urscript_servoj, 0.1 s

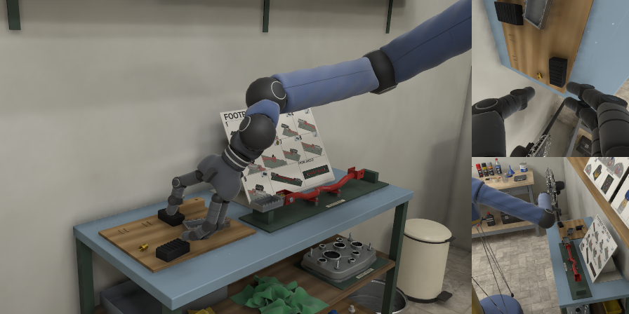R joints 56 28 -83 103 -47 -54 -37, 788 52 934, 56 22 -80, -83 23 -51, 54, tips 0 -39 177, 15 37 178, -15 37 178. Torso joints 924. Camera 232 864 1370, 45 -85 -28, -88 -47 3
servoj([0.9829, 0.4913, -1.4452, 1.7898, -0.8194, -0.9416, -0.6425])
rq_move(165)
set_thumb([0.000, -0.039, 0.177])
set_index([0.015, 0.037, 0.178])
set_middle([-0.015, 0.037, 0.178])
set_torso([0.924])

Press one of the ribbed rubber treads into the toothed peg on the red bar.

servoj([1.0115, 0.4370, -1.4029, 1.6976, -1.0319, -0.8426, -0.5223])
rq_move(164)
